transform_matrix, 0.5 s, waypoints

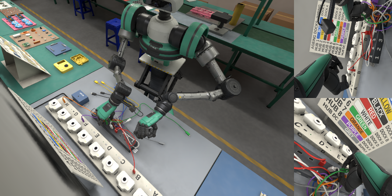R 569 3 62, 3 -18 -98, 97 -22 7, 0, tips 20 36 106, 19 55 110, 7 45 63, -11 43 56, -22 42 51. L 561 253 136, 54 36 -76, -75 62 -24, 10, tips 17 -29 107, 18 -65 108, 7 -44 74, -10 -40 66, -21 -39 59. Base. Camera 860 415 796, -58 -34 -74, -56 83 6
right matrix: 0.224 0.974 0.029 0.569 0.960 -0.216 -0.176 0.003 -0.165 0.068 -0.984 0.062; gripper: 0.000; thumb: 0.020 0.036 0.106; index: 0.019 0.055 0.110; middle: 0.007 0.045 0.063; ring: -0.011 0.043 0.056; little: -0.022 0.042 0.051
left matrix: -0.382 -0.748 0.543 0.561 -0.700 0.618 0.359 0.253 -0.604 -0.243 -0.759 0.136; gripper: 0.010; thumb: 0.017 -0.029 0.107; index: 0.018 -0.065 0.108; middle: 0.007 -0.044 0.074; ring: -0.010 -0.040 0.066; little: -0.021 -0.039 0.059
base: 0.000 0.000 0.000

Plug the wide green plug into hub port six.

right matrix: 0.131 0.991 0.039 0.562 0.978 -0.123 -0.166 0.003 -0.160 0.060 -0.985 0.053; thumb: 0.020 0.057 0.093; index: 0.024 0.033 0.092; little: -0.021 0.042 0.051
left matrix: -0.382 -0.748 0.542 0.561 -0.701 0.617 0.358 0.253 -0.603 -0.244 -0.760 0.136; index: 0.017 -0.065 0.107; ring: -0.010 -0.040 0.065
